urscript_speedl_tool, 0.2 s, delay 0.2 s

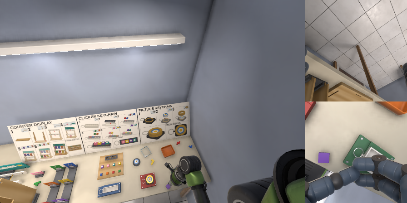R 132 823 224, 2 95 32, 63 -26 73, 0, tips 0 -4 128, 12 5 130, -12 5 130. L -583 775 -125, -33 94 -5, -49 -22 -84, 126, tips 0 75 145, 12 -74 147, -12 -74 147. Base. Camera 1751, 0 69 72, 100 0 0

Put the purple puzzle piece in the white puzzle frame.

speedl(in_tool([-0.010, -0.067, 0.042, 0.25, 0.13, -0.03]), a=5) # right
rq_move(255) # right
set_thumb([0.000, -0.008, 0.002]) # right
set_index([0.000, 0.006, 0.001]) # right
set_middle([0.000, 0.006, 0.001]) # right
speedl(in_tool([0.000, 0.000, 0.000, 0.00, 0.00, 0.00]), a=5) # left
rq_move(0) # left
set_thumb([0.000, 0.000, 0.000]) # left
set_index([0.000, 0.000, 0.000]) # left
set_middle([0.000, 0.000, 0.000]) # left
set_base([0.000, 0.000, 0.00])
